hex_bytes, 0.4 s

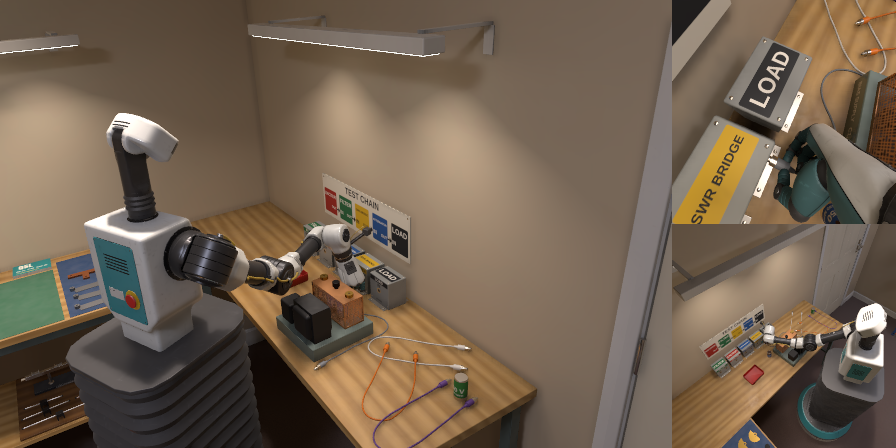R 11 953 1599, -2 78 62, 41 57 -71, 1, tips 17 37 105, 18 60 108, 6 45 63, -10 42 56, -22 42 51. Base. Camera 997, -3 41 91, 100 6 0

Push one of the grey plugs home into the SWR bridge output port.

7F88027FB800800800E987EB76482B7F189982C8008008008008008008008008008057FE800
